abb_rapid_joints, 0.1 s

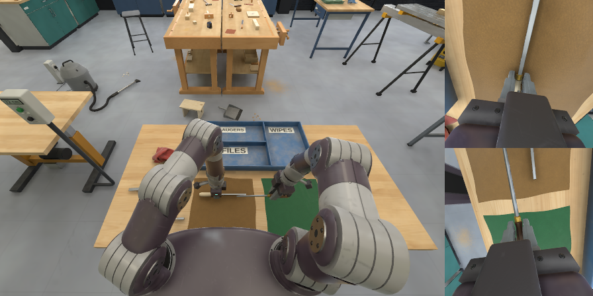R joints 18 0 83 72 20 38 -125, 331 -227 922, -11 26 -96, 99 1 -11, 19. L joints -27 62 12 102 1 4 -64, 379 27 818, 0 0 -100, -100 0 0, 19. Torso joints 799. Base. Head 0 52. Camera 18 -1 1668, 61 0 -79, 0 -100 0
T_ROB_R: MoveAbsJ [18.0,0.1,82.7,71.6,20.0,38.3,-125.1], vmax, fine, tool0;
T_ROB_R: g_MoveTo 19.0;
T_ROB_L: MoveAbsJ [-26.8,61.6,12.0,102.1,0.8,4.4,-64.0], vmax, fine, tool0;
T_ROB_L: g_MoveTo 19.0;
Set_torso [799.1];
Set_base [0.0,0.0,0.0];
Set_head [0.0,52.1];

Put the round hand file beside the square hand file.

T_ROB_R: MoveAbsJ [18.0,0.1,82.7,71.7,20.0,38.3,-125.0], vmax, fine, tool0;
T_ROB_R: g_MoveTo 0.3;
T_ROB_L: MoveAbsJ [-26.8,61.5,12.0,102.1,0.8,4.4,-64.0], vmax, fine, tool0;
T_ROB_L: g_MoveTo 34.0;
Set_base [-0.2,0.2,0.0];
